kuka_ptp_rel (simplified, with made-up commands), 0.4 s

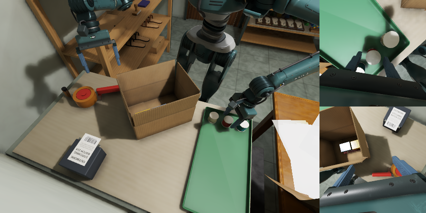R joints 73 18 -51 62 71 -89 -30, 629 -97 275, 18 36 -91, 90 -44 0, 110. L joints 79 84 -116 115 70 -46 2, 345 373 60, 17 -12 -98, -58 -81 0, 62. Torso joints 474. Base. Camera 833 405 682, -42 -41 -81, -69 73 -1

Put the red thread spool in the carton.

R: PTP_REL {A1 0.05, A2 -0.12, A3 -0.03, A4 -0.27, A5 -0.02, A6 0.04, A7 -0.11}
L: PTP_REL {A1 -0.94, A2 -1.04, A3 -0.37, A4 -1.21, A5 -0.24, A6 1.22, A7 0.18}
L: GRIP(52.7)
